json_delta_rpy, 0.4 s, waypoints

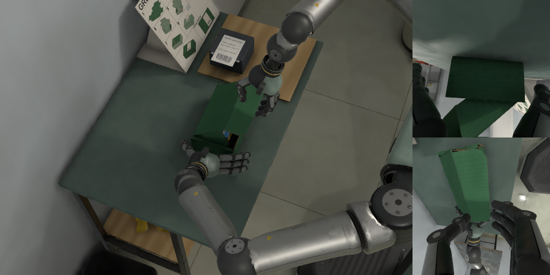R 533 5 1017, 23 19 -95, -96 -9 -25, 38, tips 0 -29 145, 23 27 147, 0 27 147, -23 27 147. L 604 109 844, 11 -81 -58, 99 14 -1, 126, tips 0 101 126, 23 -101 129, 0 -101 129, -23 -101 129. Base. Camera 140 826 2371, 29 -42 -86, -87 -49 -5

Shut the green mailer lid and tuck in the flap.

{"right": {"position": {"x": 0.2, "y": -0.3, "z": -0.2}, "grip": 0.30, "thumb": {"thumb_x": 0.0, "thumb_y": -0.1, "thumb_z": -0.1}, "index": {"index_x": 0.0, "index_y": 0.0, "index_z": 0.2}, "middle": {"middle_x": 0.0, "middle_y": 0.1, "middle_z": -0.1}, "ring": {"ring_x": 0.0, "ring_y": 0.1, "ring_z": -0.1}}, "left": {"position": {"x": 0.7, "y": -5.0, "z": -1.6}, "rotation": {"roll": 0.1, "pitch": 0.0, "yaw": 0.2}, "thumb": {"thumb_x": 0.0, "thumb_y": -1.8, "thumb_z": 1.3}, "index": {"index_x": 0.0, "index_y": 0.6, "index_z": 0.3}, "middle": {"middle_x": 0.0, "middle_y": 0.7, "middle_z": 0.5}, "ring": {"ring_x": 0.0, "ring_y": 0.6, "ring_z": 0.4}}}
